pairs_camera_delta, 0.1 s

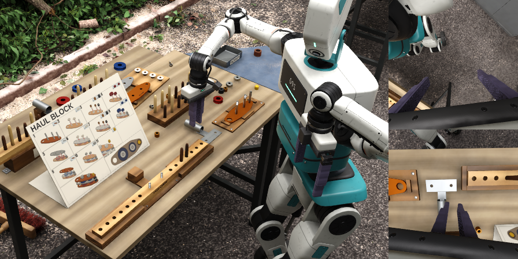R 5 -32 2075, -5 80 60, -71 39 -58, 22. L 312 124 1493, -5 79 61, 21 61 -77, 128. Base. Camera 1319, 5 -79 -61

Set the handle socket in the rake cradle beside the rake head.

R: position x=+8 y=-4 z=+35 rotation rx=+1.3 ry=-5.9 rz=-5.4 | L: position x=+0 y=+0 z=+0 rotation rx=-0.1 ry=+0.0 rz=+0.0 | base forward=+0 left=+0 turn_left=+0.0
